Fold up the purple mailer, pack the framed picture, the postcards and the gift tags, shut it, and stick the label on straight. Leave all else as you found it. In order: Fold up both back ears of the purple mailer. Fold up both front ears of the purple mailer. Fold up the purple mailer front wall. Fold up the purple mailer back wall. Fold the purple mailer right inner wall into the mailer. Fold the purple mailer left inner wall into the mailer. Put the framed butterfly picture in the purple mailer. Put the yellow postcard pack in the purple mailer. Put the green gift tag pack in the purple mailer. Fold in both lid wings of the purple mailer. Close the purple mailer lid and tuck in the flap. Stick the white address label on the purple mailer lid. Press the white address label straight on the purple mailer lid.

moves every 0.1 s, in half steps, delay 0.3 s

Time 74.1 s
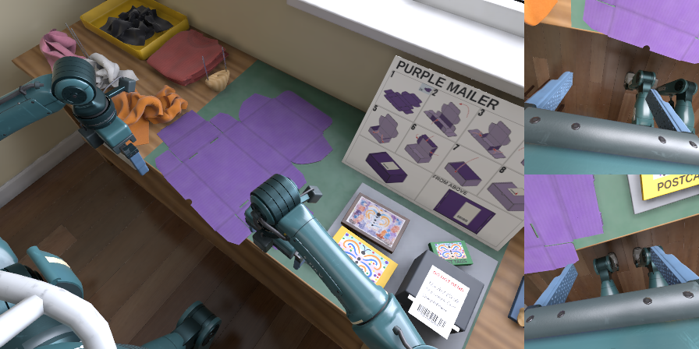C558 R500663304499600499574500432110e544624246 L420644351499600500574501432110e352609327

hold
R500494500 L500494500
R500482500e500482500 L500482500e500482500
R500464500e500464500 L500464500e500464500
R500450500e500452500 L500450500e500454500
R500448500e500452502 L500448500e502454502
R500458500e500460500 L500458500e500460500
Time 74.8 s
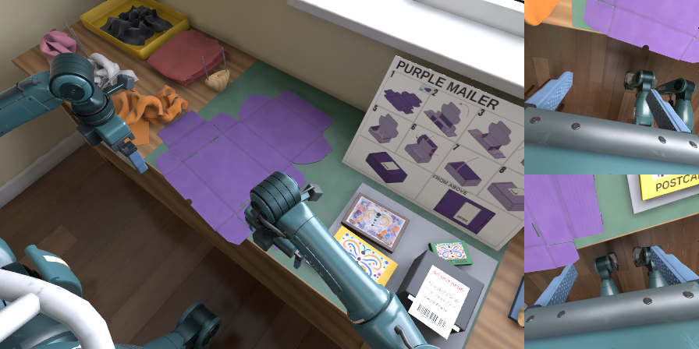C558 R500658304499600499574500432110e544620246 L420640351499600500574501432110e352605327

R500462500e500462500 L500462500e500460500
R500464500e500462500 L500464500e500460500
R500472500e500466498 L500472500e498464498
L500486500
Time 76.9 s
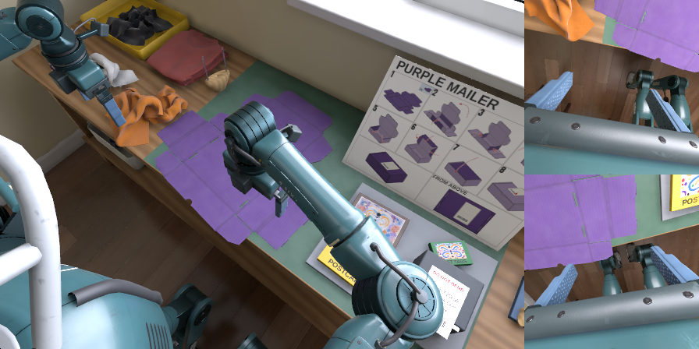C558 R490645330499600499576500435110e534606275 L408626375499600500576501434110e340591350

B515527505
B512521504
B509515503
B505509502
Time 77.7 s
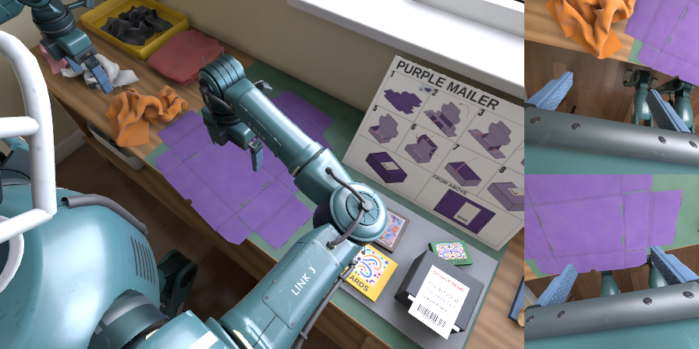C558 R480645353499600499577500437110e526606296 L397626395499600500577500436110e330591367

hold
hold
R506510497500502500460 L514514501500502500460
R511522493500502500460e513498489 L530532503500502500460
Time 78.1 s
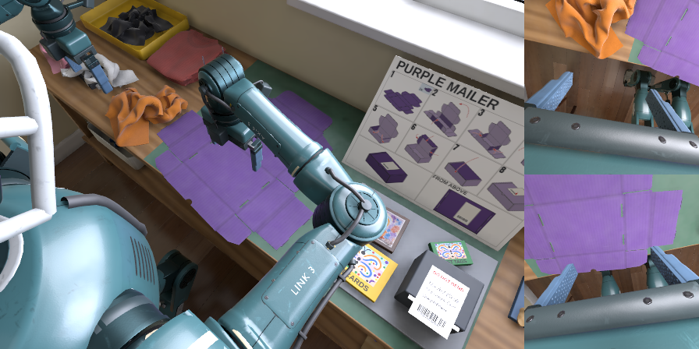C558 R480645352499600499577500437110e526606296 L397626395499600500577501436110e330591367

R515532490500504500460e518492484 L547548505500504500460e527482523
R519534490500504500460 L555558506500504500460
R521540488500506500460 L565568507500504500460
R523546486500506500460 L571572509502506498460e557482540
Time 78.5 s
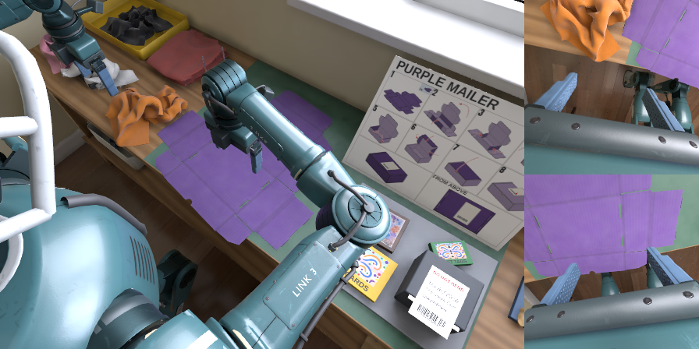C558 R481649351499600499576500435091e529606294 L402632395499600500576501435089e333588369

R525552485500506500460 L575576508502506498460e567484543
R527552485500506500460 L573576508502506498460e573490543
R525548485502506500460 L573576508502506498460e573502541
R521542486502506500460 L573574508500506498460e576512538
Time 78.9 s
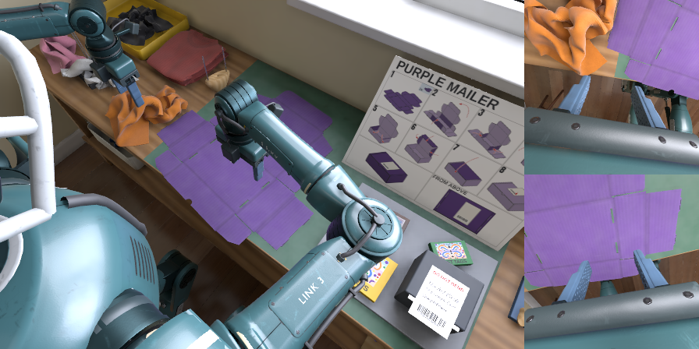C558 R486658348499600499573500432055e532610289 L417647396499600500573501432053e345584378

R519538488500506500463 L567570509500506498465
R517534490 L563562507
R515528492500504498500 L553552507502504500500
R513524493 L543544506502504500500
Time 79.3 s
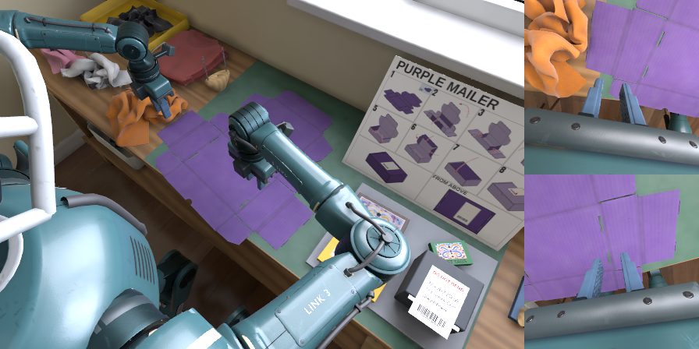C558 R491668345499600500570500429019e535615284 L432663397499600499570500429017e361585385

R511522493500504500500 L535534504
R509518493 L526526503502502498500
R506512495 L516516502
hold
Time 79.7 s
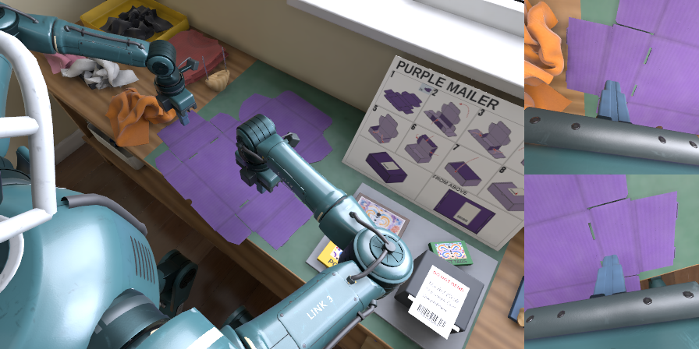C558 R493673344500600500569500427000e535616282 L440672398499600500568500427000e371588388

hold
hold
R504518502 L504518498
R506536503500498500500 L506538497
R508546503 L508548495
